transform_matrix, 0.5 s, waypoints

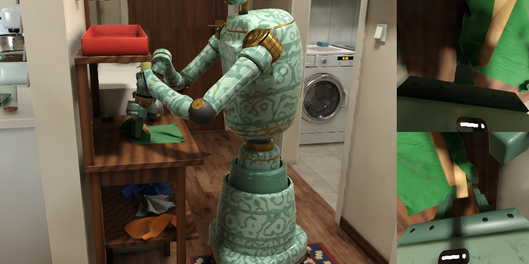R 494 -62 879, 41 4 -91, 91 6 41, 50. L 523 94 816, 20 0 -98, -98 -5 -20, 0. Base. Camera 572 1622 1324, -17 -93 -31, -98 18 0
right matrix: -0.071 0.910 0.409 0.494 0.997 0.059 0.042 -0.062 0.014 0.411 -0.912 0.879; gripper: 0.050
left matrix: 0.044 -0.979 0.197 0.523 -0.999 -0.045 -0.002 0.094 0.011 -0.197 -0.980 0.816; gripper: 0.000
base: 0.000 0.000 0.000

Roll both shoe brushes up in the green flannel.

right matrix: -0.071 0.909 0.410 0.501 0.997 0.058 0.043 -0.061 0.015 0.412 -0.911 0.860
left matrix: 0.013 -0.983 0.184 0.525 -1.000 -0.014 -0.005 0.092 0.007 -0.184 -0.983 0.801
